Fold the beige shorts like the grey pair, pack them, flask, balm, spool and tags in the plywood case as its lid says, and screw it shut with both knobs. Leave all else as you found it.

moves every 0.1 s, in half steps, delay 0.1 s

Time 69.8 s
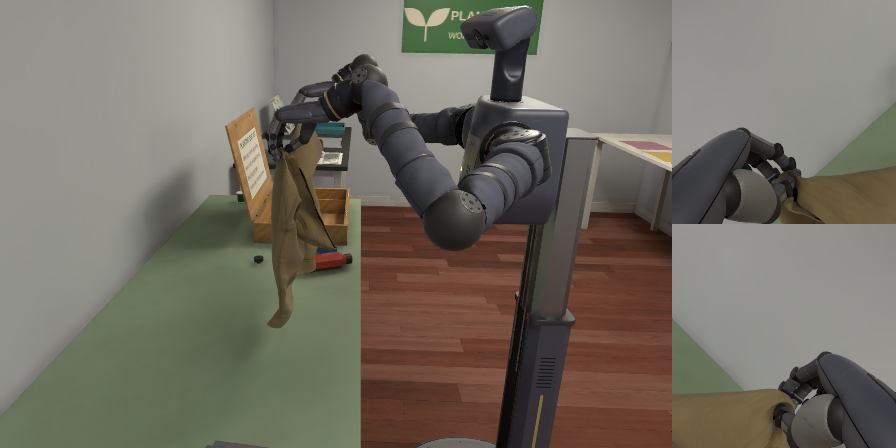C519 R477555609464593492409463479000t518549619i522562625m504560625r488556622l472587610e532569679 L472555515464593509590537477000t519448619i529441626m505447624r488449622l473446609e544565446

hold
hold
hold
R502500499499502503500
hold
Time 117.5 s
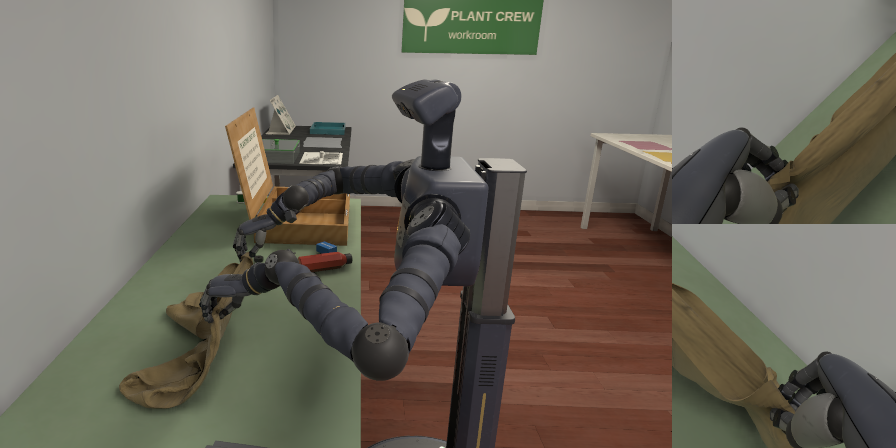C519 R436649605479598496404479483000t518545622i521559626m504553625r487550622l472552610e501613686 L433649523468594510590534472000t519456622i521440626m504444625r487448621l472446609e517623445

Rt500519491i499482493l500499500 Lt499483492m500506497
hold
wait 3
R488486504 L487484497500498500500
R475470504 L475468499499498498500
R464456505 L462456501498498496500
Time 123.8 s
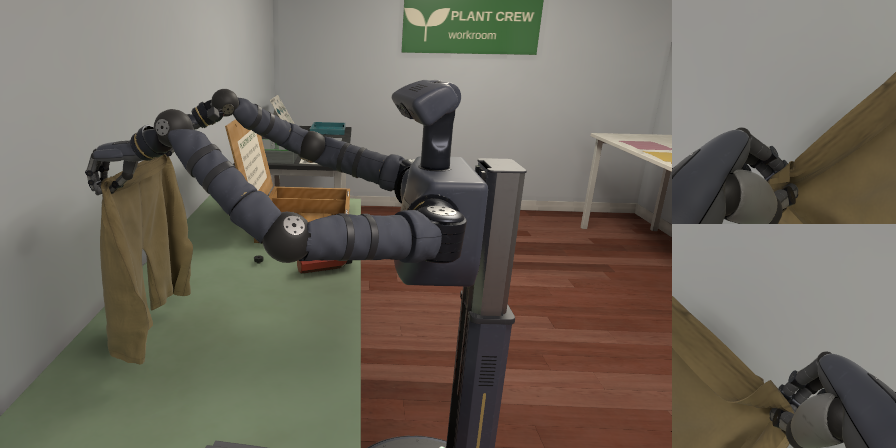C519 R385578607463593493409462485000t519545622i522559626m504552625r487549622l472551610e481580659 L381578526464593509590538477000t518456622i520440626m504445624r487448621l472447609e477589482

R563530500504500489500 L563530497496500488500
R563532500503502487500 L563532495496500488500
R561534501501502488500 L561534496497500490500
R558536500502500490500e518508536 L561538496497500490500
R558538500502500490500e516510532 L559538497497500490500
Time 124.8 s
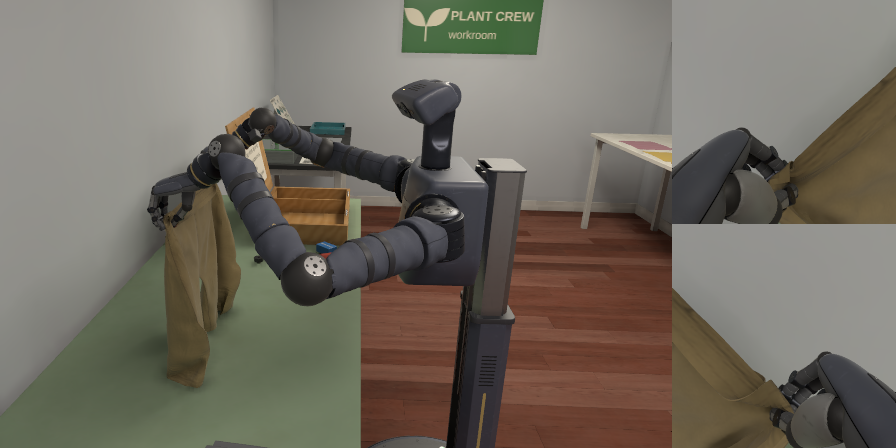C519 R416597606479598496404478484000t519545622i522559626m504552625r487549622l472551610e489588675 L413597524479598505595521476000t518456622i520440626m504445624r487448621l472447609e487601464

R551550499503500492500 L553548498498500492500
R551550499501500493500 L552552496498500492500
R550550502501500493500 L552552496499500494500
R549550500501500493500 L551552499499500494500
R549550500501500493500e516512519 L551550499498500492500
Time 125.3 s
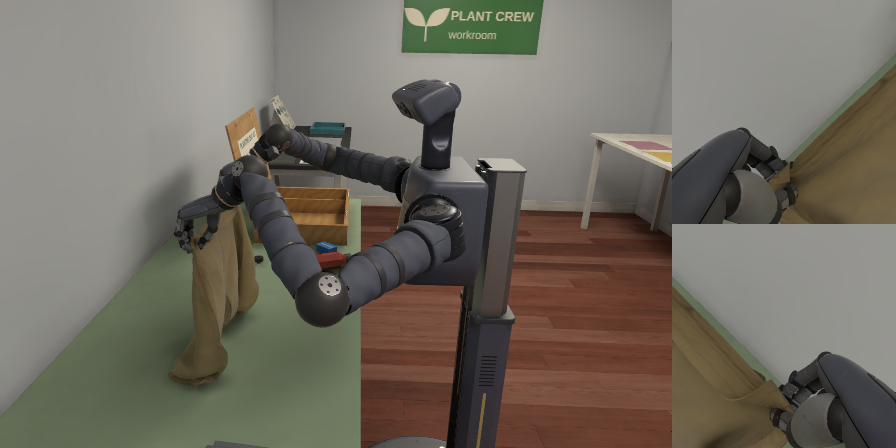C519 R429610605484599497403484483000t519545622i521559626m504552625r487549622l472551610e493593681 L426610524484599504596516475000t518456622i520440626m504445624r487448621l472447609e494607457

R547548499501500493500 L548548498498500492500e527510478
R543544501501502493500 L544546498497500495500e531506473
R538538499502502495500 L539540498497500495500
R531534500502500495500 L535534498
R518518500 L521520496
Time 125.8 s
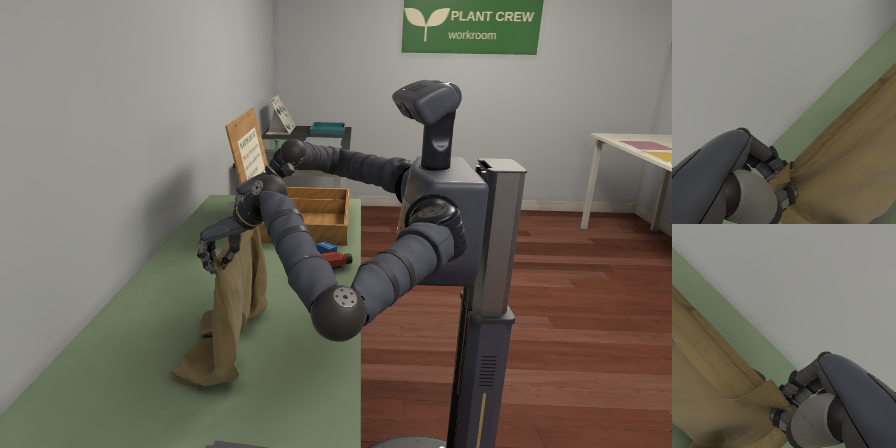C519 R440621605489599498402489484000t519545622i521559626m504552625r487549622l472551610e496596684 L437621523489599502596511475000t518456622i520440626m504445624r487448621l472447609e501610452

L508510498
R501500502
hold
hold
L500500500
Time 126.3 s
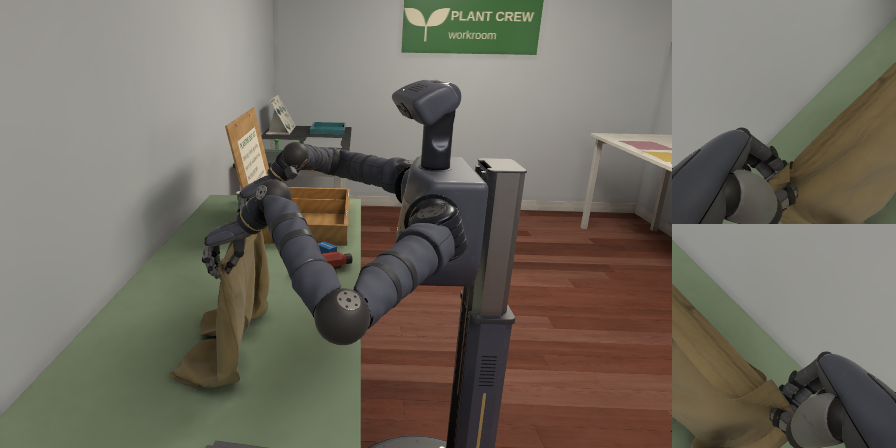C519 R441622605490599498402490484000t519545622i521559626m504552625r487549622l472551610e496596684 L438622523489599502596511475000t518456622i520440626m504445624r487448621l472447609e501610451

R496498502 L497500499 B498500500
R490500503 L493502499 B496500500
R487498502 L490500498 B494500500
R487498500 L487500500 B492500500
R482498500 L482500500 B490500500
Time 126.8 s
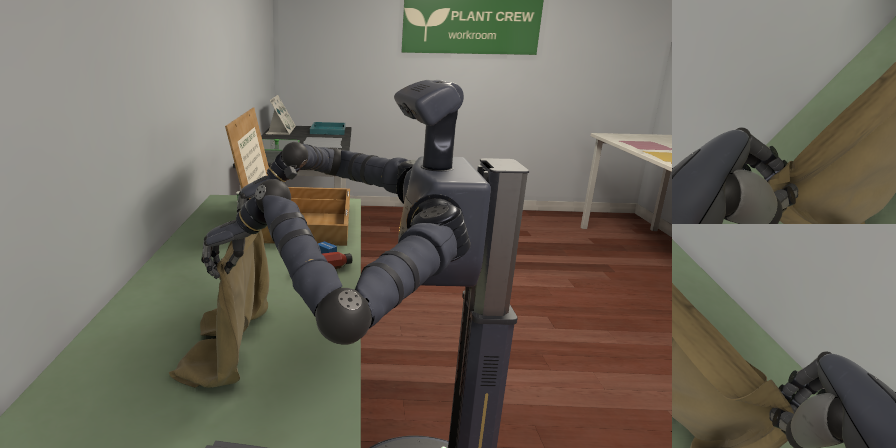C519 R441622605490599498402490484000t519545622i521559626m504552625r487549622l472551610e498597684 L437622523490599502596511475000t518456622i520440626m504445624r487448621l472447609e503610452

R479500502 L479502499 B489500500
R476498501 L478500500 B488500500
R471498501 L475500499 B487500500
R470498502 L473500500 B486500500
R470498502 L470500499 B485500500
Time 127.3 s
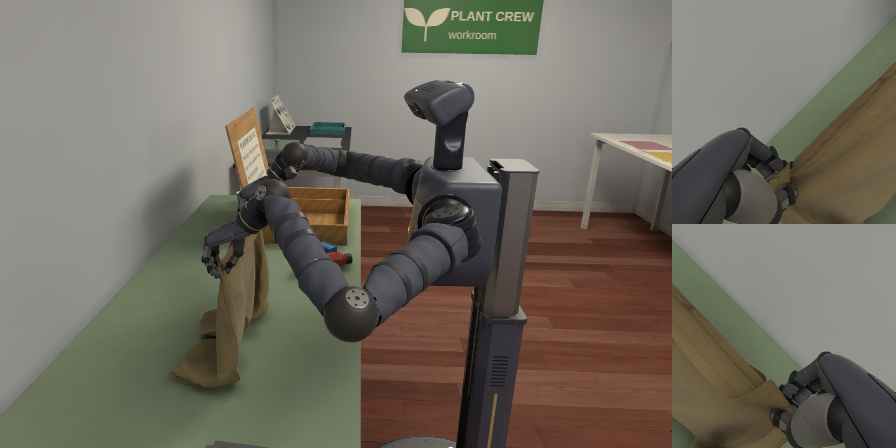C519 R441622605490600498402490484000t519545622i521559626m504552625r487549622l472551610e503597681 L437622523490599502596510475000t518456622i520440626m504445624r487448621l472447609e506611455

R468498503 L469500500500498500500 B484500500
R467498501 L469500500 B483500500
R467498501 L469500500 B483500500
R467498501 L469500500 B484500500
R468498503 L468502498 B484500500
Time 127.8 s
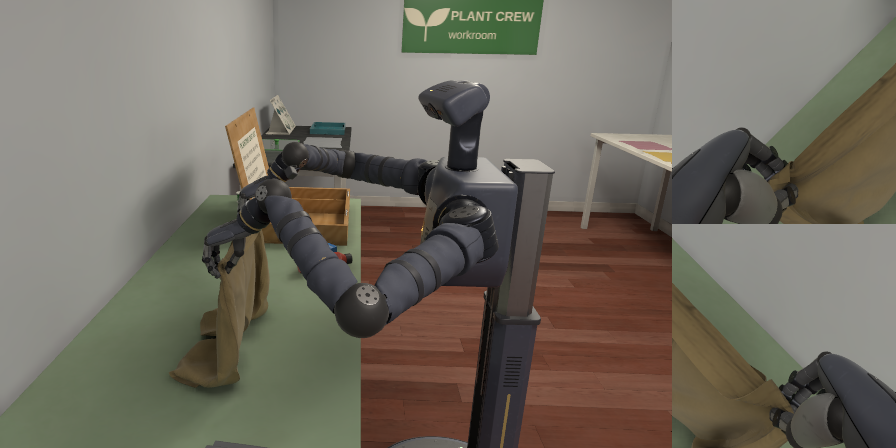C519 R441622605490600498402490484000t519545622i521559626m504552625r487549622l472551610e509597678 L438622523490599502596510476000t518456622i520440626m504445624r487448621l472447609e511611459

R468500503 L469502500 B485500500
R470498502 L470502499 B485500500
R470498502 L473500500 B486500500
R474498502 L475500499 B487500500
R478498500 L478500500 B489500500
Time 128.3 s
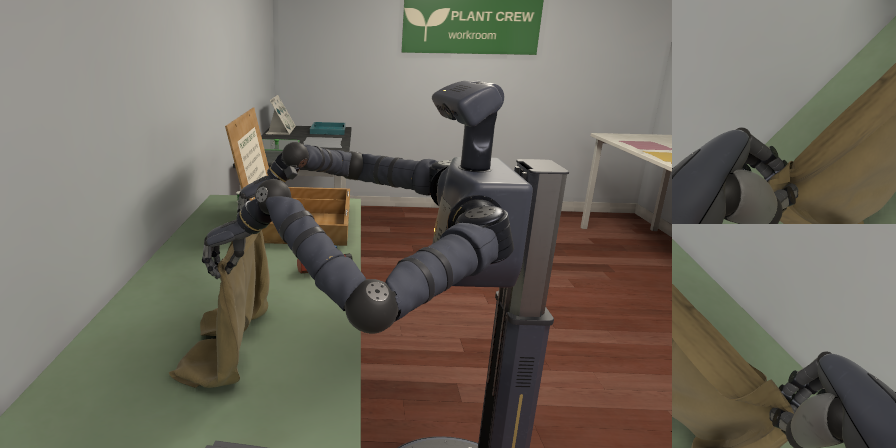C519 R441622605490600498402490483000t519545622i521559626m504552625r487549622l472551610e514598675 L438622523490599502596510476000t518456622i520440626m504445624r487448621l472447609e515611462

R479498502 L479502499 B490500500
R481498503 L484502499 B492500500
R487498502 L488500499 B494500500
R489498501 L491500500 B496500500
B497500500
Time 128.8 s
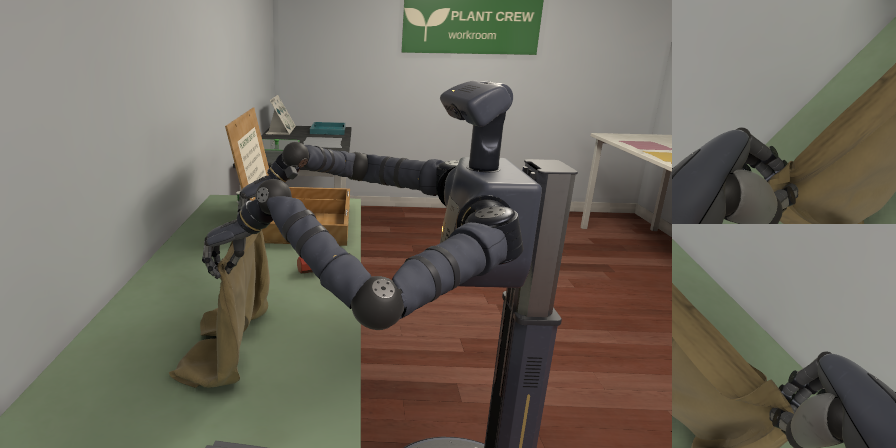C519 R441622605490599498402490484000t519545622i521559626m504552625r487549622l472551610e517598672 L438622523490599502596510476000t518456622i520440626m504445624r487448621l472447609e517610464

hold
L499500498
hold
hold
hold
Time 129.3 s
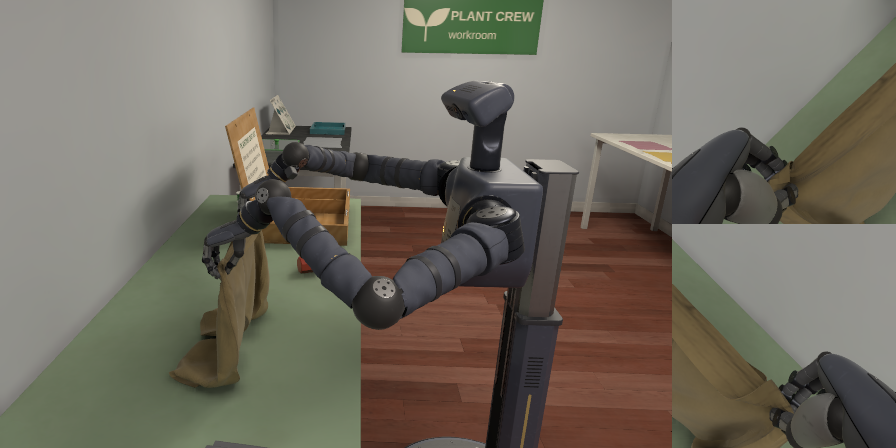C519 R441622605490599498402490484000t519545622i521559626m504552625r487549622l472551610e517598672 L437622523490599502596510476000t518456622i520440626m504445624r487448621l472447609e518610464

hold
R513512500 L513512500
R527524500 L527524500
R538534499 L538534499
R542538499501500497500 L543538496499500498500
R544542498 L546544497
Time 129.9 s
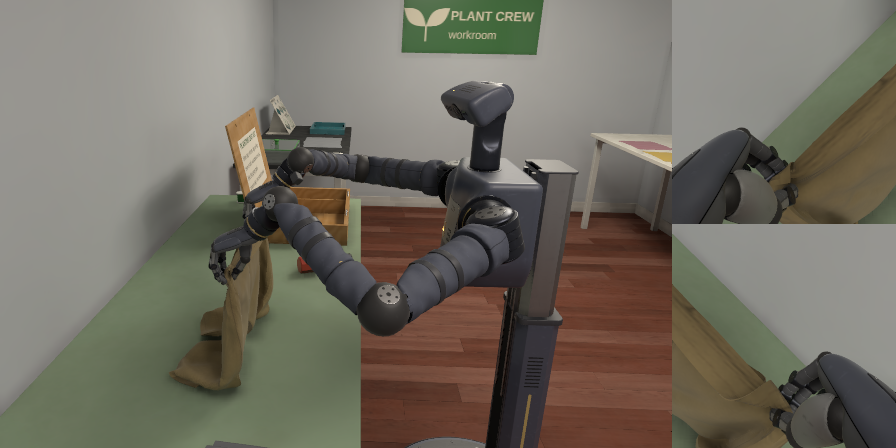C519 R447628604490599498402490484000t519545622i521559626m504552625r487549622l472551610e520601676 L443628523490599502596510476000t518456622i520440626m504445624r487448621l472447609e522614460

R547546499 L547546496
R547546499 L548548498501500497500
R548546498501500497500 L551548499
R549546500 L550548497499500498500
R549546500e518514518 L550548497498500496500
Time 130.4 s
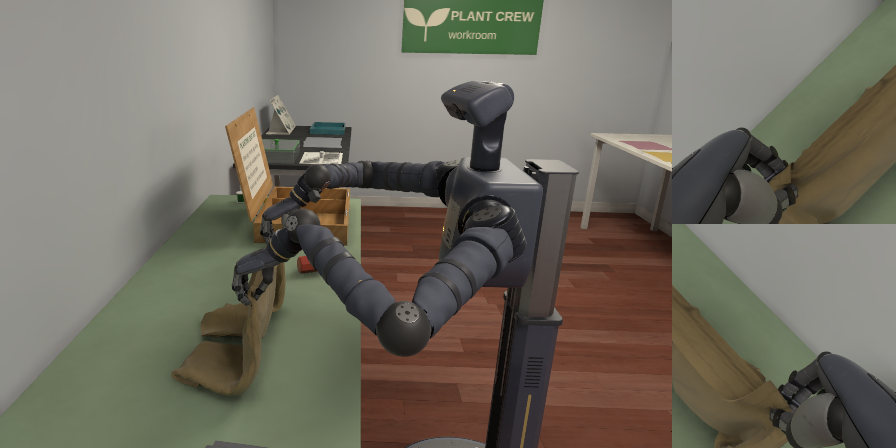C519 R459640604492600499402492484000t519545622i521559626m504552625r487549622l472551610e525608681 L456640523491600502597509476000t518456622i520440626m504445624r487448621l472447609e531620453

R548546498499500498500 L548546498
R547546499 L548546498
R547548499501500497500 L548548498
R548548498 L548548498
R549546500 L548548498e535502480
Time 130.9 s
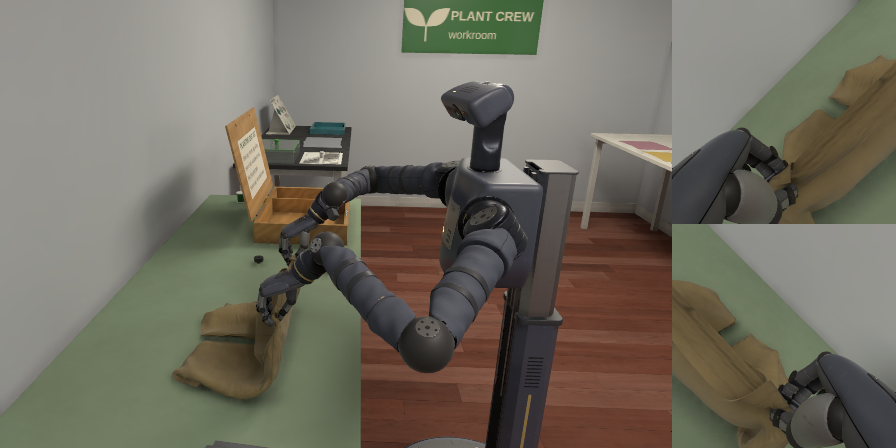C519 R472653603493600499402493484000t519545622i521559626m504552625r487549622l472551610e529613684 L469653522492600502597508476000t518456622i520440626m504445624r487448621l472447609e540623448

R549546500 L548548498
R547548499 L548546498
R547548499 L548546498
R549546500 L548546498499500498500
R549546500 L550546497
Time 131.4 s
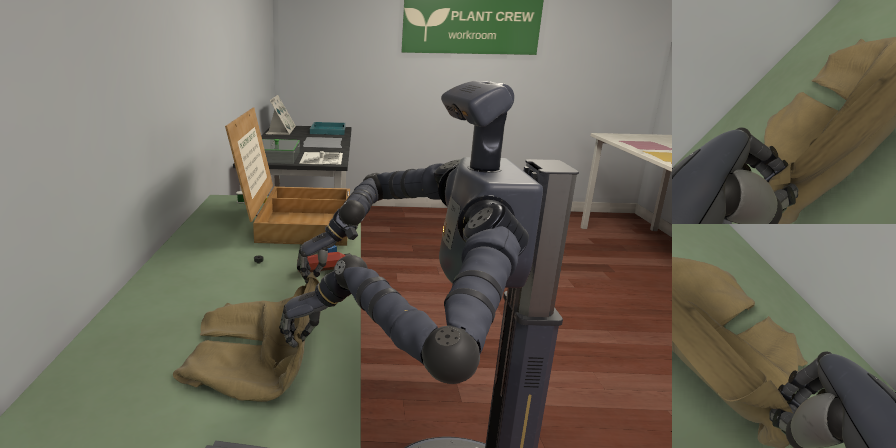C519 R485666603493600499402493484000t519545622i521559626m504552625r487549622l472551610e534620686 L482666522493600502597508476000t518456622i520440626m504445624r487448621l472447609e549625443

R548544498 L548542498
R547538499e515518504 L547538499
R540532500 L541534497
R533524499 L533526499
R521514501 L520514499
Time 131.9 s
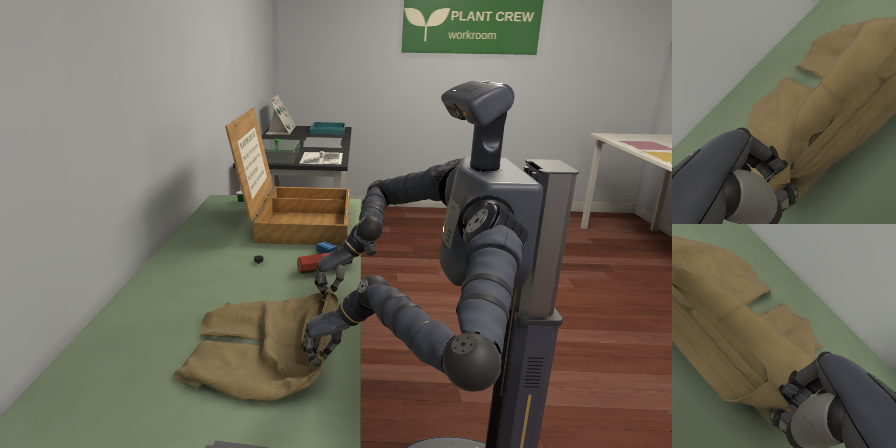C519 R497676602493600499402493484000t519545622i521559626m504552625r487549622l472551610e539626687 L494676521493600501597507476000t518456622i520440626m504445624r487449621l472447609e557626441

hold
hold
R500500500
hold
R500500500 L500500500
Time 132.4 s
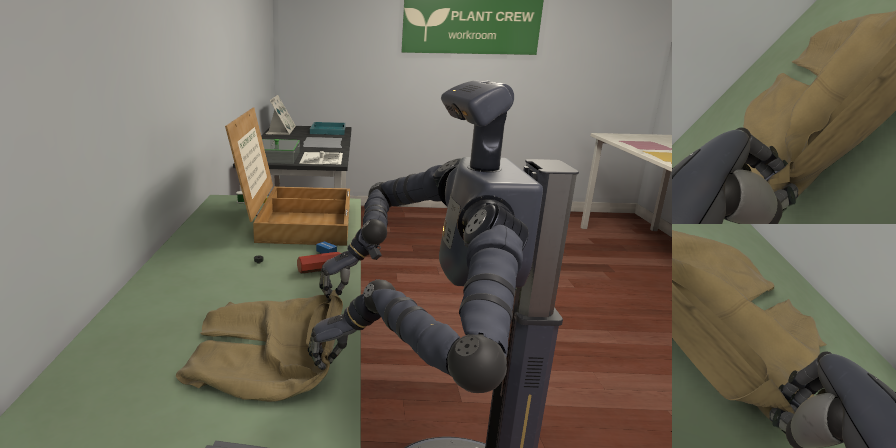C519 R499677602493600499402493484000t519545622i521559626m504552625r487549622l472551610e539626687 L495677521493600501597507476000t518456622i520440626m504445624r487448621l472447609e557626441

R501512502499500507500 L500512500502500508500
R501526502497500517500 L501528497505500518500
R501534502495500525500 L503534496505500524500
R503534501494500528500 L502534499506500526500
R501532502495500530500 L502532499507500528500
